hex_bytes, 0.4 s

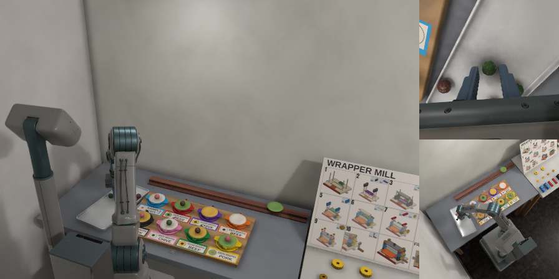R -369 1035 1387, 0 100 0, -98 0 -17, 30. Base. Camera 1071, 2 46 89, 100 -3 0

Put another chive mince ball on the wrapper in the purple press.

807809881800800800B9D800800800
